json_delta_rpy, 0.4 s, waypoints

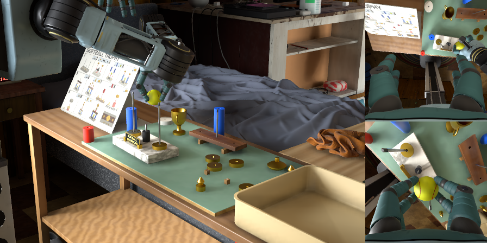R 454 -95 195, 1 0 -100, 79 -61 1, 27, tips 19 -21 130, 19 22 130, -19 23 131, -19 -24 130. L 467 98 442, 0 0 -100, 0 -100 0, 112, tips 19 66 131, 19 -66 131, -19 -66 131, -19 66 131. Base. Camera -628 -1339 654, 66 68 -31, 72 -70 0

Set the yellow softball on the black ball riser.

{"right": {"position": {"x": -18.0, "y": 20.7, "z": -52.1}, "rotation": {"roll": 0.4, "pitch": 0.4, "yaw": -3.1}, "grip": 0.11, "thumb": {"thumb_x": -0.6, "thumb_y": 10.0, "thumb_z": -3.0}, "index": {"index_x": 0.0, "index_y": -17.7, "index_z": -5.9}, "middle": {"middle_x": 0.0, "middle_y": -20.0, "middle_z": -7.0}, "ring": {"ring_x": 0.0, "ring_y": 19.4, "ring_z": -6.7}}, "left": {"position": {"x": 0.4, "y": -0.2, "z": -0.2}}}
